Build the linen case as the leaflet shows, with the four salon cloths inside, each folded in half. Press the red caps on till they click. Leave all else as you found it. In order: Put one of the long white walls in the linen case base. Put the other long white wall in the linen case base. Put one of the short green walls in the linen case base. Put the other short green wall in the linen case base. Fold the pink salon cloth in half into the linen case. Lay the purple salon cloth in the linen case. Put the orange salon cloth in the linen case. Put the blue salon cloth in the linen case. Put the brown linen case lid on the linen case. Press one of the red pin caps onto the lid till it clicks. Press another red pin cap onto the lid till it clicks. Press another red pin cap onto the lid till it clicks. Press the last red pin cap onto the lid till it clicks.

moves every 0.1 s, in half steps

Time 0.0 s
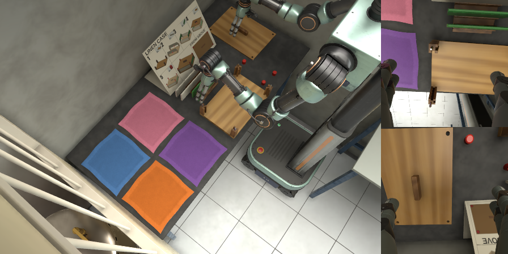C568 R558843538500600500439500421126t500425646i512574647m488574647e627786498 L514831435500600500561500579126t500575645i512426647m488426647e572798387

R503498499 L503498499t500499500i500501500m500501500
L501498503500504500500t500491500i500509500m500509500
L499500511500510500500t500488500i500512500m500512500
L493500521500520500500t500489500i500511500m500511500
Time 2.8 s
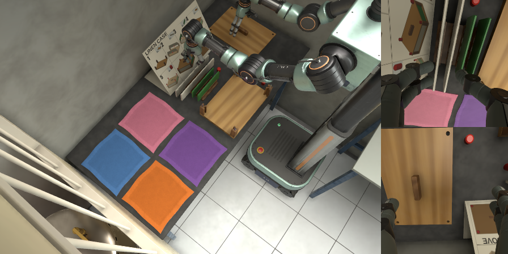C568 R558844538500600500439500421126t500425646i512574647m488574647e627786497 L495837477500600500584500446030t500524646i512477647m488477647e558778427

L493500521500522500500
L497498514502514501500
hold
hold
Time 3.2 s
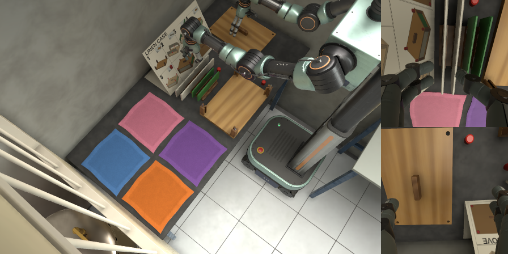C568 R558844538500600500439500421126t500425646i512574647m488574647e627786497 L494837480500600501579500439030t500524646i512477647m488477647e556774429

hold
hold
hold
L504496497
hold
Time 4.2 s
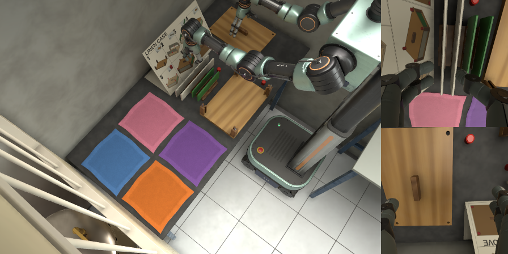C568 R558846538500600500439500421126t500425646i512574647m488574647e627786497 L494840480500600501579500439030t500524646i512477647m488477647e556775429

R503550499e497542505 L503548499e495536504
R500548500e497540505 L502548501e495534504
R503544499e497540505 L503544499e495534504
R503540499e498540504 L504538497e495536504
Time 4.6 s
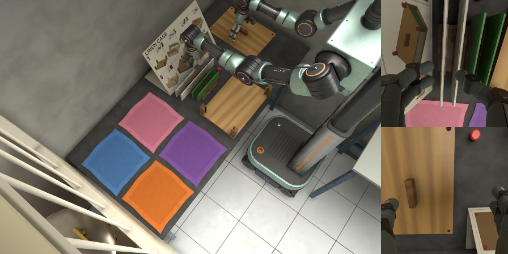C568 R558856538500600500439500421126t500425646i512574647m488574647e627796498 L494850480500600500579500439030t500524646i512477647m488477647e556784429

R504538497e498540504 L504536497e496536503
R503532499e496540503 L504532497e496536503
R503518499e496532503 L504520497e496530503
hold
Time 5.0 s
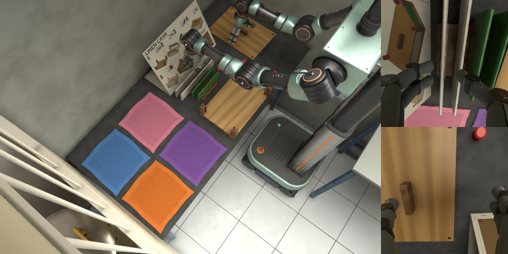C568 R558862538500600500439500421126t500425646i512574647m488574647e627804498 L494856480500600501579500439030t500524646i512477647m488477647e556792429

hold
hold
R504500497
L503498499t500499500i500501500m500501500
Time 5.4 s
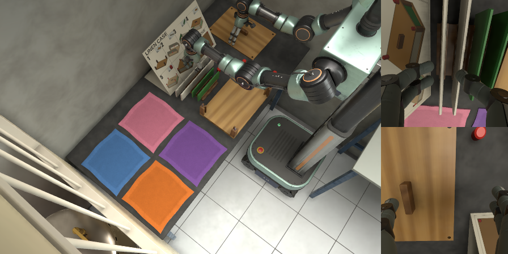C568 R558862538500600500439500421126t500425646i512574647m488574647e627804497 L494856480500600501579500439030t500524646i512477647m488477647e556793429

L502500501t500494500i500505500m500505500
L502506501
L503514499t500495500i500505500m500505500
L503520499t500493497i500506498m500506498
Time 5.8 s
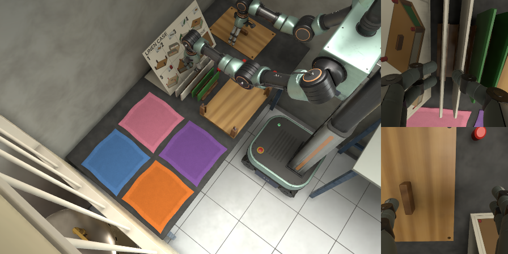C568 R558862538500600500439500421126t500425646i512574647m488574647e627804497 L494858480500600501579500439019t500519646i512482647m488482647e556792429

L500524500t500498499i500502499m500502499
L499524502t500500501i500501500m500501500
L500522500t500502501i500499501m500499501
L503520499t500501501
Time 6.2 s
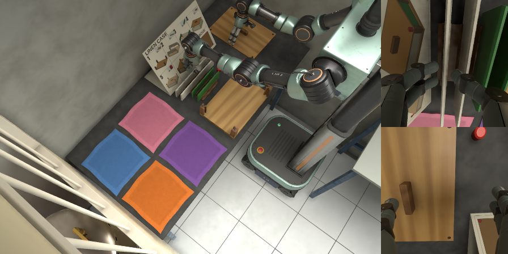C568 R558862538500600500439500421126t500425646i512574647m488574647e627804497 L494864481500600500579500439017t500517645i512484646m488484646e554789430

L503520499
L503518499
L504518497
L504516497
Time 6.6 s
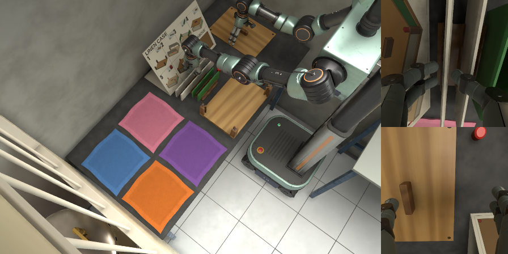C568 R558862538500600500439500421126t500425646i512574647m488574647e627804497 L493868481500600500579500439017t500518646i512483647m488483647e553786432

L504514497
L505510498
L506504497e481460515
hold
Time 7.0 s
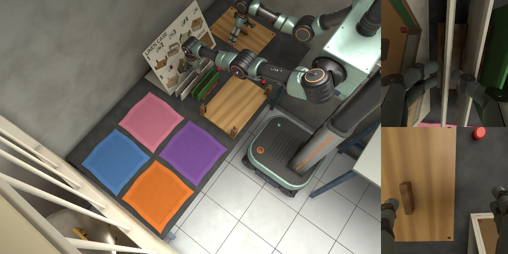C568 R558862538500600500439500421126t500425646i512574647m488574647e627804497 L493871481500600500579500439017t500517646i512483647m488483647e550780434

hold
hold
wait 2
Lt500495500i500505500m500505500e506516497
L508496493e511532492
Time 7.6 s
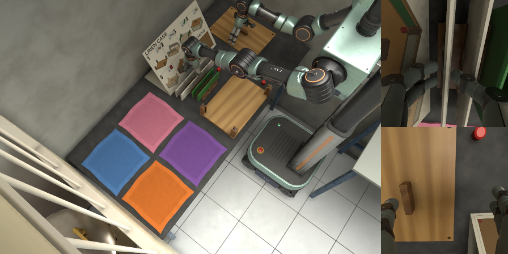C568 R558862538500600500439500421126t500425646i512574647m488574647e627804497 L493871481500600501579500439017t500517646i512483647m488483647e550779434

Lt500495500i500505500m500505500e510526494
Lt500495500i500505500m500505500
Lt500495500i500505500m500505500
Lt500499500i500506500m500506500
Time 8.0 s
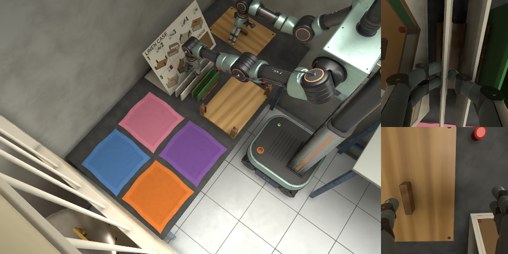C568 R558862538500600500439500421126t500425646i512574647m488574647e627804497 L494871481500600501579500439005t500512646i512489647m488489647e551783433

Lt500491496i500507497m500507497
Lt500481490i500514493m500514493
Lt500473483i500519489m500519489
Lt500474484i500518490m500518490
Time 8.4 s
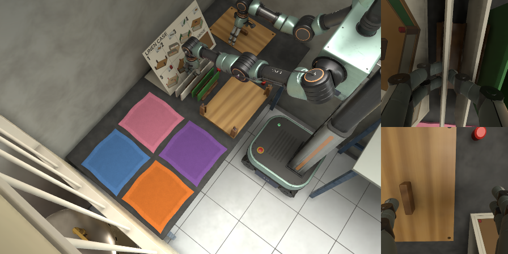C568 R558862538500600500439500421126t500425646i512574647m488574647e627804497 L494871481500600500579500439002t500510645i512491646m488491646e551783433

Lt500474485i500519490m500519490
Lt500475486i500520490m500520490
hold
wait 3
R503488499e497488505 L505484496e496486503
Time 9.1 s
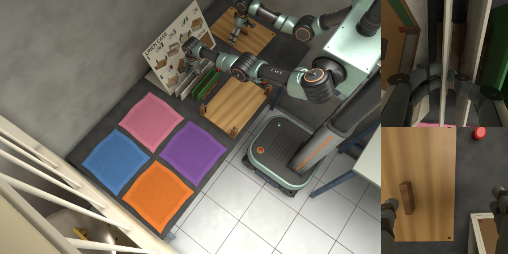C568 R558862538500600500439500421126t500425646i512574647m488574647e627804497 L494871481500600501579500439002t500510645i512491646m488491646e551783433

R503472499e497472505 L506468497e496470503
R503454499e495456504 L506450497e499456502
R504444497e495448504 L507440495e504460497
R504438497e495448504 L507436495e506464497
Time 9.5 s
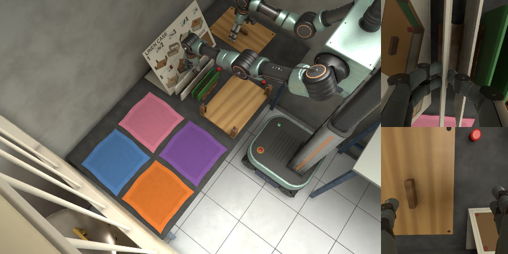C568 R558856538500600500439500421126t500425646i512574647m488574647e627797497 L493865481500600501579500439002t500510645i512491646m488491646e552777432

R503442499e495450504 L507440495e504460497
R502450501e495450504 L505446496e498450504
R502462501e497450505 L504458497e489434508
R503478499e497464505 L504476497e485434512
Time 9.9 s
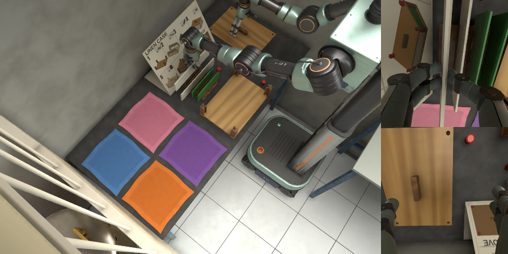C568 R558844538500600500439500421126t500425646i512574647m488574647e627787497 L494853481500600501579500439002t500510645i512491646m488491646e552769432

L506490497
hold
hold
hold
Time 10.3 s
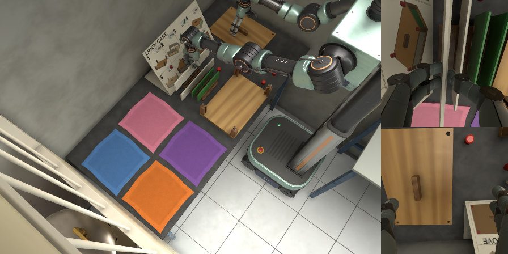C568 R558844538500600500439500421126t500425646i512574647m488574647e627786497 L494852481500600501579500439002t500510645i512491646m488491646e552766432

L505486498
L508478497
R503498499 L515474492
L528476485
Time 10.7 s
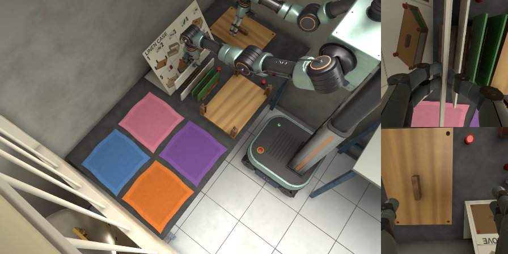C568 R558844538500600500439500421126t500425646i512574647m488574647e627786497 L494849480500600501579500439002t500510645i512491646m488491646e555771430

L544484476
L557490469500502500500
L563496465
L565494466
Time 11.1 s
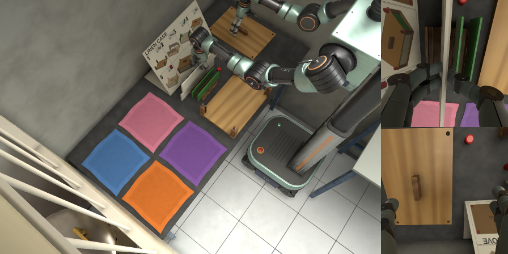C568 R558843538500600500439500421126t500425646i512574647m488574647e627786497 L504848475500600501579501438002t500510645i512491646m488491646e566786423

L568498465498502499500
L565498466
L562498467
L558496467
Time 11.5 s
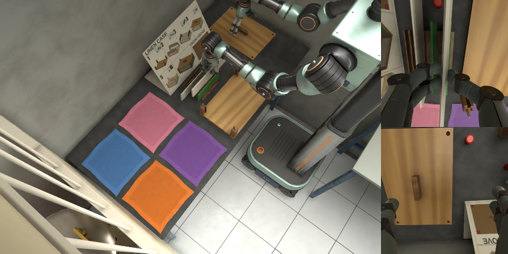C568 R558844538500600500439500421126t500425646i512574647m488574647e627786498 L518848468500600500578500438002t500510645i512491646m488491646e580795417

L551496468500502500500
L543498468
L542498468
L538498470
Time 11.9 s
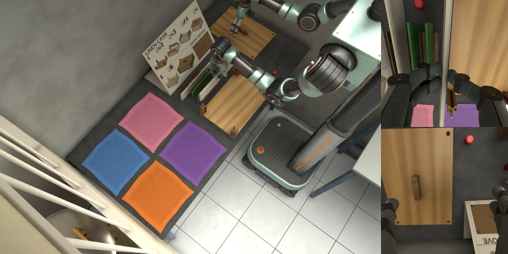C568 R558844538500600500439500421126t500425646i512574647m488574647e627785498 L527847462500600500578501437002t500510645i512491646m488491646e589800412

L531498475
L525498482
L514498489
L506498497
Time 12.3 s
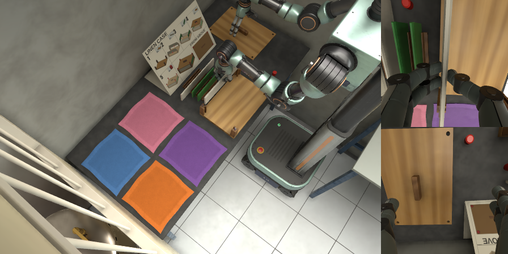C568 R558843538500600500439500421126t500425646i512574647m488574647e627785498 L532848458500600500577500437002t500510645i512491646m488491646e595802409

hold
hold
hold
hold
L503498499502500501500
